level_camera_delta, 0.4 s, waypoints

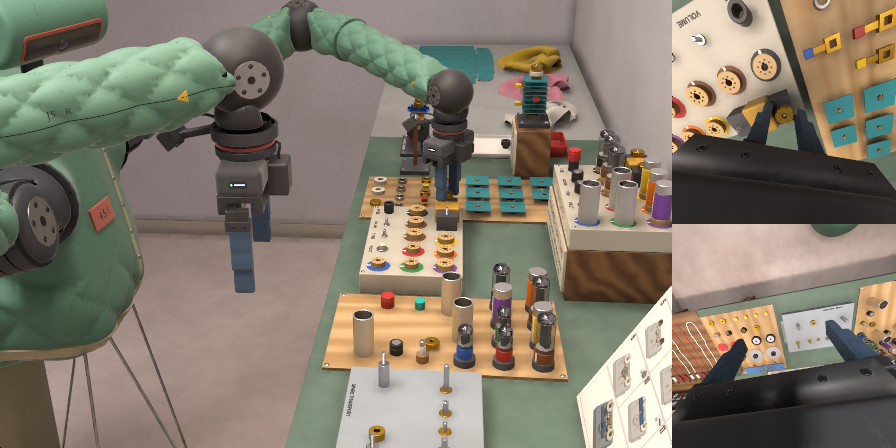R -103 446 879, 0 100 0, 7 0 100, 110. L 204 712 1661, 0 100 0, 67 0 74, 32. Base. Camera 793, -1 42 91, 100 3 0

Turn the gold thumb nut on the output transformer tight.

R500500500 L500498500500440500500 B500500500
